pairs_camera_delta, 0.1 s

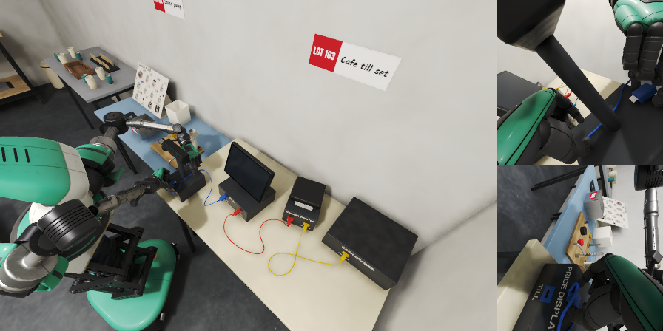R -383 85 1083, 47 27 84, -58 -62 53, 19, tips 14 23 124, 15 70 125, 6 43 74, -10 40 66, -22 39 59. L -284 30 1126, 13 87 47, -50 -35 79, 13, tips 14 -27 124, 15 -68 126, 6 -44 74, -10 -40 66, -22 -39 59. Base. Camera 963, 2 -68 -74

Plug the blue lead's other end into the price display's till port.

R: position x=-3 y=+7 z=-1 rotation rx=-0.1 ry=+0.7 rz=+0.7 grip=-19 thumb thumb_x=+3 thumb_y=+25 thumb_z=-7 index index_x=+3 index_y=-23 index_z=-7 middle middle_x=+0 middle_y=+0 middle_z=-3 ring ring_x=+0 ring_y=+0 ring_z=-3 little little_x=+1 little_y=+0 little_z=-3 | L: position x=-2 y=+13 z=+10 rotation rx=-0.7 ry=-0.2 rz=+0.6 grip=+22 thumb thumb_x=+6 thumb_y=+22 thumb_z=+2 index index_x=+0 index_y=+0 index_z=+0 middle middle_x=+0 middle_y=+0 middle_z=+0 ring ring_x=+0 ring_y=+0 ring_z=+0 little little_x=+1 little_y=+0 little_z=-1 | base forward=+0 left=+0 turn_left=+0.0
